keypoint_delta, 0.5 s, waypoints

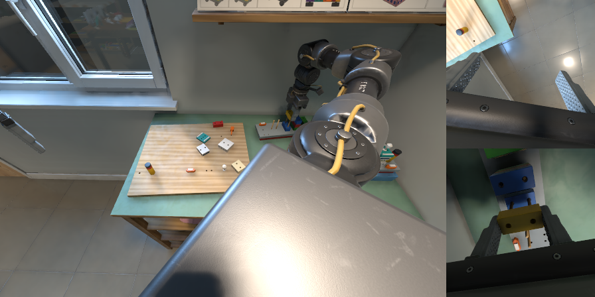R 337 535 665, 0 100 0, 13 0 -99, 55. L -404 251 166, 0 100 0, -62 0 -79, 110. Base. Head -52 50. Camera 662, 0 77 64, 100 0 0

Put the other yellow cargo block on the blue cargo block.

R500540500501500494499500506 L500500500
